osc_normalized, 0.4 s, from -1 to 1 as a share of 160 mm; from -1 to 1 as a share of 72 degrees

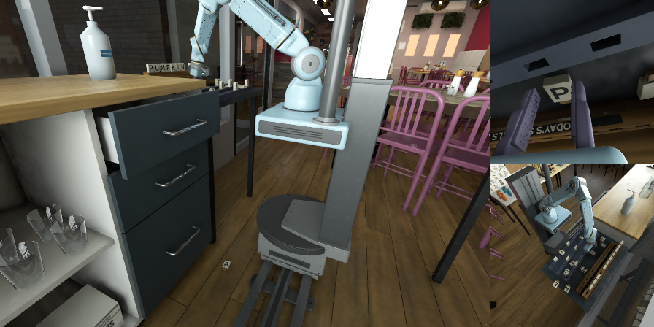R 632 -50 836, 20 1 -98, 3 100 1, 37. Base. Camera -127 988 982, 37 -83 -42, -91 -42 3

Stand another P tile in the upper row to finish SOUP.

[0.001, -0.004, -0.025, -0.005, -0.001, 0.000, -0.02, 0.000, 0.000, 0.000]
